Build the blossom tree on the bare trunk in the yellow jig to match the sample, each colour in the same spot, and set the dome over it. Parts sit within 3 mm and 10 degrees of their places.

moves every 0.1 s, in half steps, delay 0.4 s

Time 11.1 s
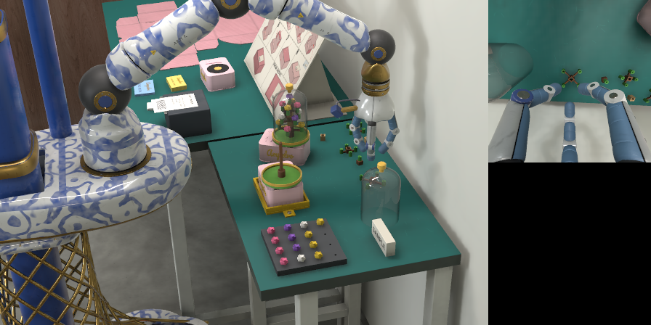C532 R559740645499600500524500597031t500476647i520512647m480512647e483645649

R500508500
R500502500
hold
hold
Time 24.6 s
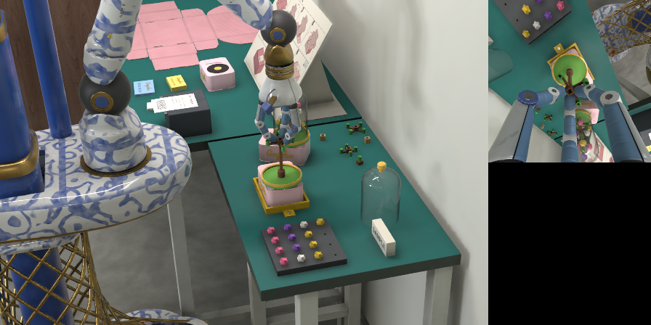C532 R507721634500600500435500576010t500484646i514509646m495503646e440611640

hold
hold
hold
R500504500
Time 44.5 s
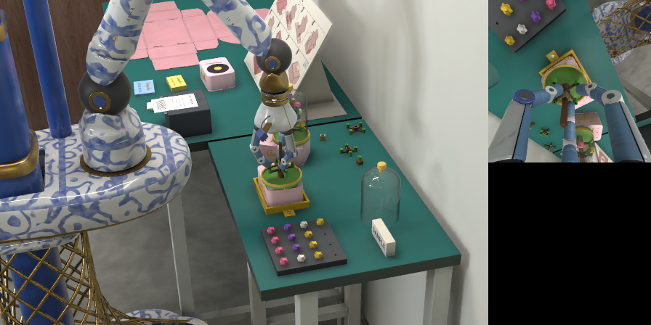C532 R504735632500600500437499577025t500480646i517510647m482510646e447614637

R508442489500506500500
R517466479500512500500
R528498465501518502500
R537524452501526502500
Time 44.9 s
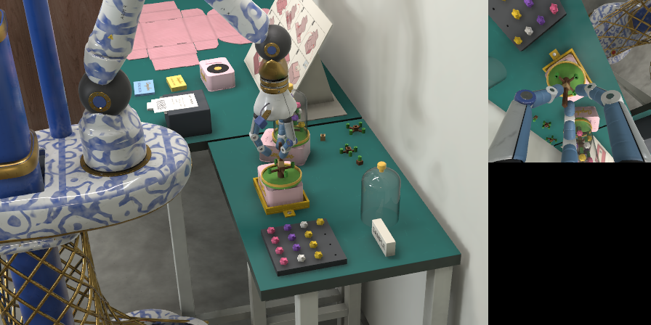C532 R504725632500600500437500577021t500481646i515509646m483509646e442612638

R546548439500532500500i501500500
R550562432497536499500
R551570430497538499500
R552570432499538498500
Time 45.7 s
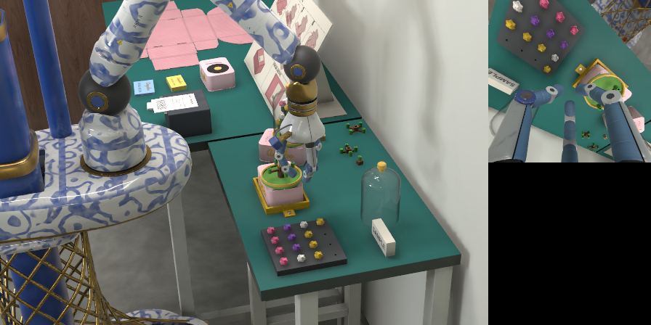C532 R518733612499600501468499595023t500481646i517510647m483510646e456619632

R506518493
R501508497
hold
hold
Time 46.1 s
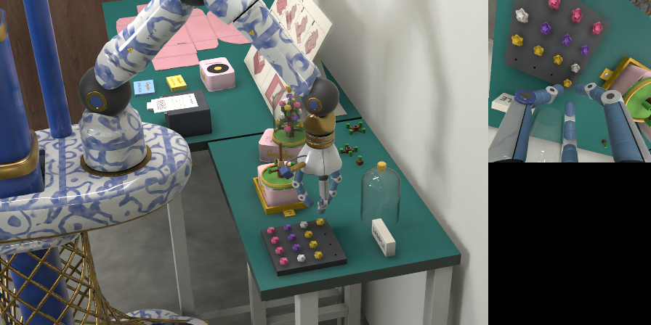C532 R525745603499600501486499599023t500481646i517510647m483510646e468628626

hold
R499512503
R499526503
R498532501
R498528501
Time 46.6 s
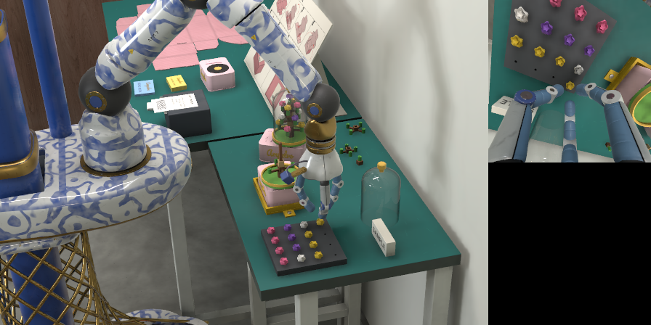C532 R525747602500600501487499599023t500481646i517510647m483510646e469630626

R500520500
R500512500
hold
hold
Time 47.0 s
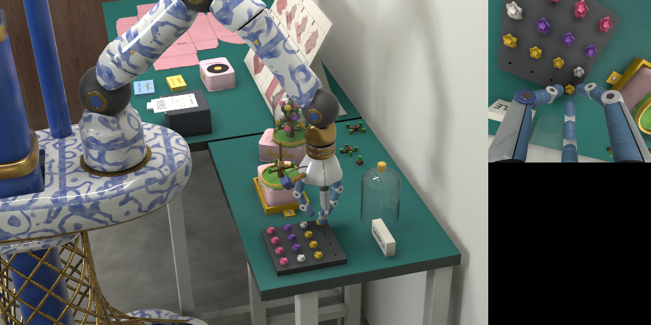C532 R525751602500600501486499599023t500481646i517510647m483510646e471632625

Rt500502500i497499500m501499500
Rt500504500i495498500m503498500
Rt500504500
Rt500504500i495497500m504498500
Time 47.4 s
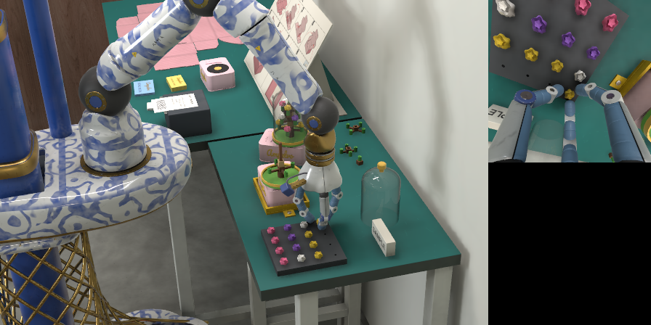C532 R525754602500600501486499599023t500481646i517510647m483510646e473633624

R500500500t500504500i495497499m504498500
Rt500504500m504498500
Rt500502499i497498498m503498498
Rt500502498i496497497m504497497
hold
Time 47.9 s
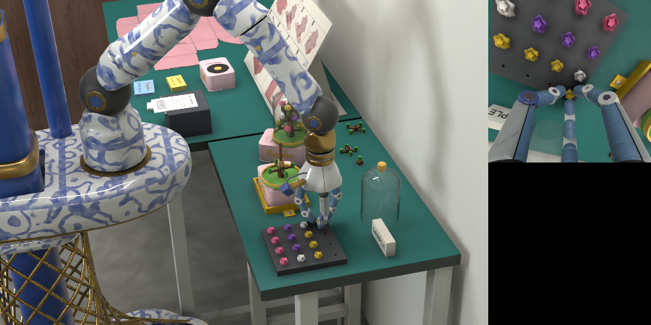C532 R525754602500600501486499599015t500485646i513508647m486508646e473633624

Ri496498498m503498498
hold
hold
R499480503
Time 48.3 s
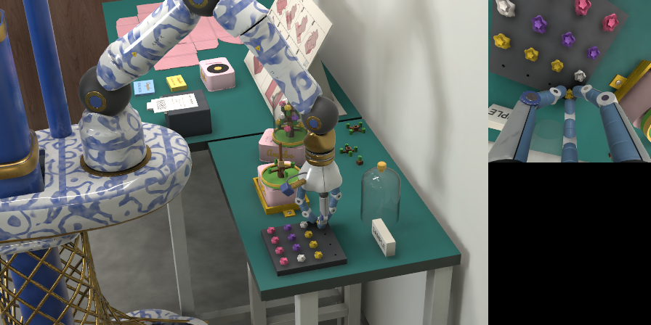C532 R525754602500600501486499599013t500485647i511507647m487508646e473633624

R496460506
R483442521e466462527
R469434537
R457426553
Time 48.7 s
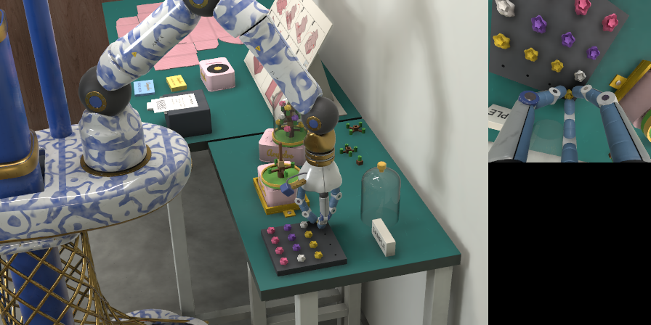C532 R525754602500600501486499599013t500485646i511507646m487507646e473633624

R449424561
R450426563
R451430561
R459444550
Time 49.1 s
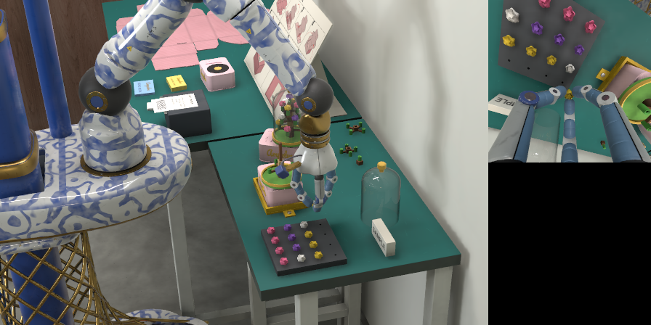C532 R522743607500600500486500599013t500485646i511507646m487507646e466626629

R469464537
R482494524
R489520514
R496532506
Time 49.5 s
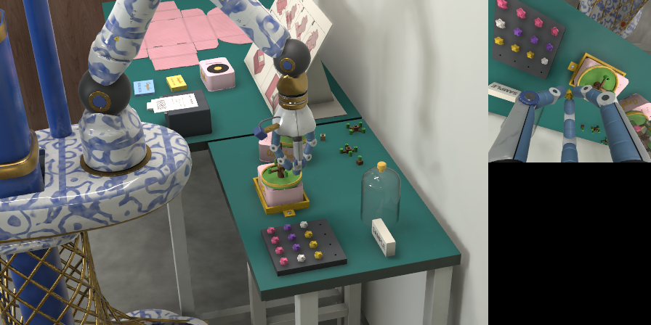C532 R512728620501600500486500599013t500485646i511507646m487507646e450615636

R498532501
R500522500
R500510500
hold
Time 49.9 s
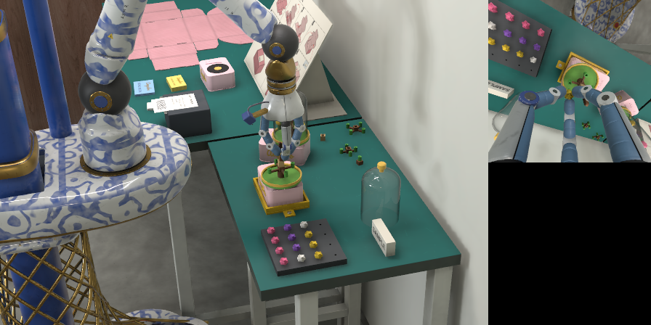C532 R507725625500600500486500599013t500485646i511507646m487507646e444613638

hold
R500502500
R504506503
R505508502
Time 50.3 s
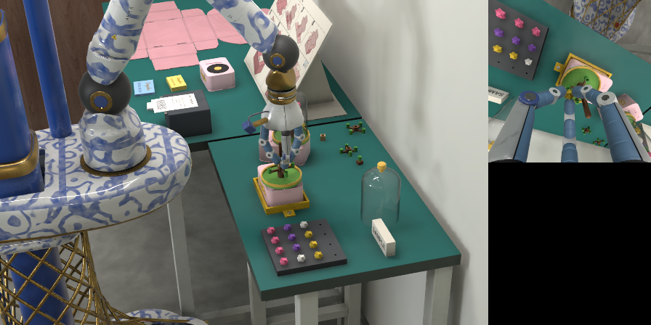C532 R507730626500600501486499599013t500485646i511507646m487507646e447614638

R503510501
R500510500
R498512501t500503499i497498499
R497512499
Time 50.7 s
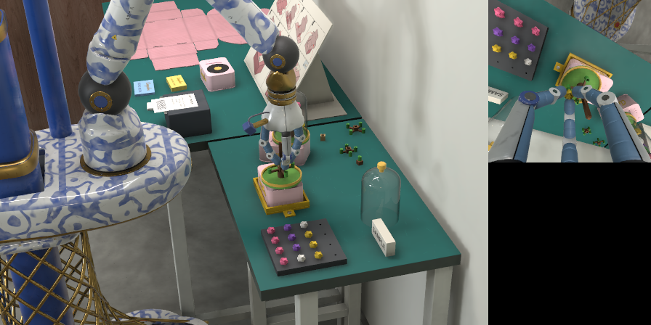C532 R508731626500600501486499599013t500485646i511507646m487507646e448614638

R497510499i498498499m503499499
R497506499t500501500i499499500m501499500
Rt500499500i500500499m499500500
Rt500498500i501501500m499500500
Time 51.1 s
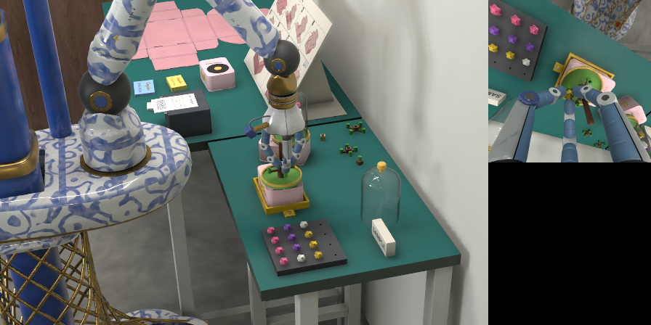C532 R507734626500600501486499599013t500485646i511507647m487507646e450615638

Rt500498500i502501500m498501500
Rt500497500i502502500m498501500
Ri503502500m498501500
Ri503502500
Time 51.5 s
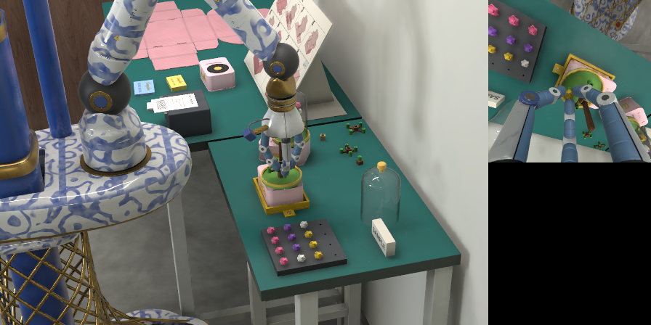C532 R507735626500600501486499599014t500484647i512507647m486508646e450615638

Rm499501500
Ri502501500
hold
Rt500499500
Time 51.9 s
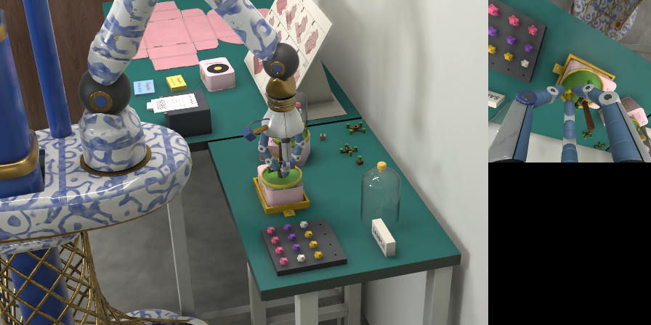C532 R507735626500600501486499599020t500481646i514509647m484509646e450615638

hold
R500498500
R500482500
R500464500
R499448498
R500442496
R502456486498498501500
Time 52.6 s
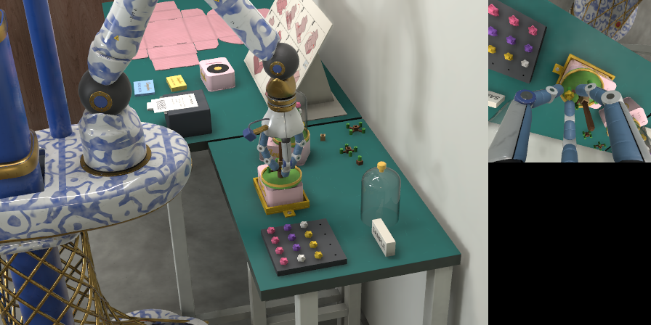C532 R507735626500600501486499599023t500480646i517510647m483510646e450615638

R500480471498494501500
R500508447500490500500
R497524424502488499500
R496536407500484500500
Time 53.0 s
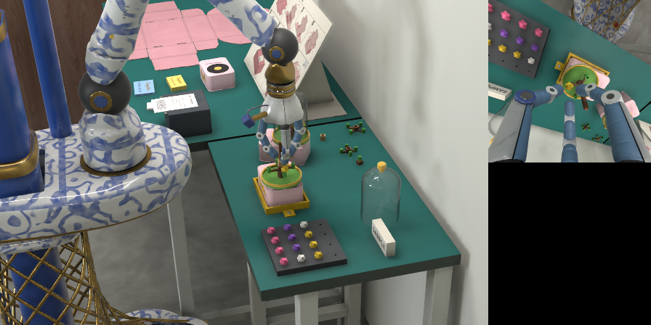C532 R507724625501600500486500599023t500480646i517510647m483510646e443612638

R496540398500482500500
R495542396500482500500
R495542396499482498500
R495542396497482499500
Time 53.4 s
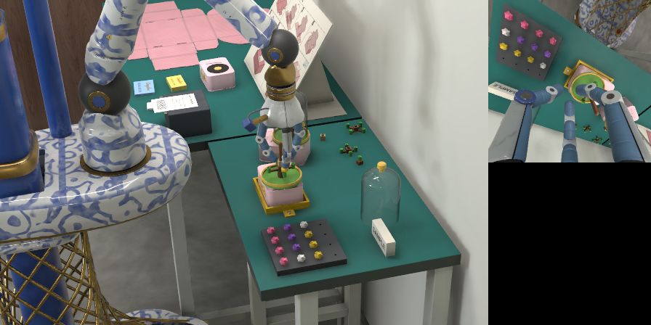C532 R507725615500600500480500598023t500480646i517510647m483510646e445613635

R495542396497482499500e533534447
R498538406499484498500e530534451
R496536420499486498500e522532452
R497532446497490499500
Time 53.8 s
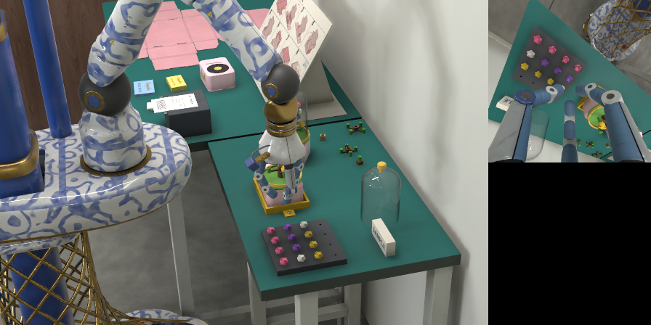C532 R505734594500600501467499595023t500480646i517510647m483510646e453618625

R498528472497494499500
R501516488e500508482
R500508496e495502485
Re496500491
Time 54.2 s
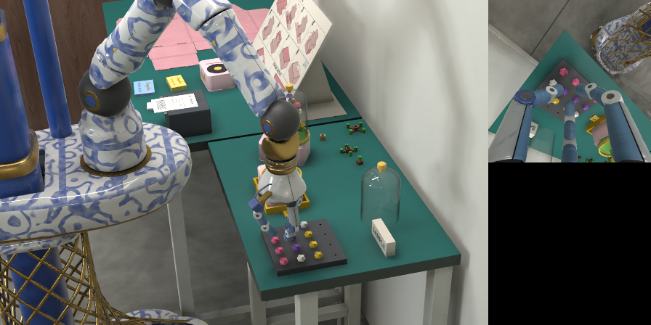C532 R504742574500600501456499590023t500480646i517510647m483510646e459625613

hold
hold
R501512502
R501526502
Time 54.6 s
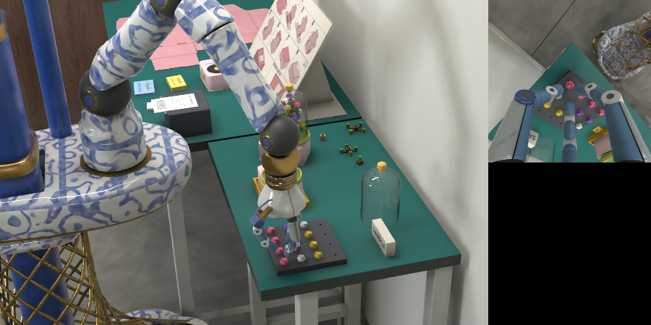C532 R504746570500600500454500589023t500480646i517510647m483510646e459628609

R501534502
R501532502e506516480
R501522502e500512480
R499512498e499506489
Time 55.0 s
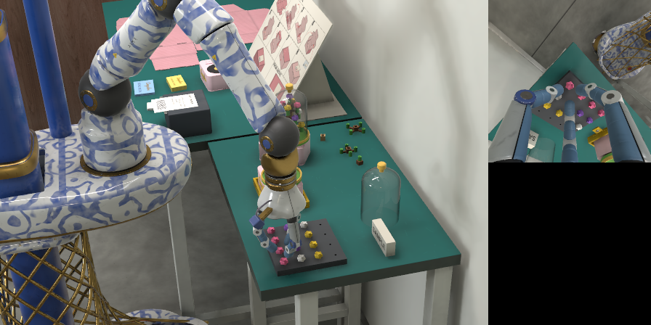C532 R504747570500600500454500589023t500480646i517510647m483510646e460628608

hold
hold
hold
Rt500505500i496497500m504498500
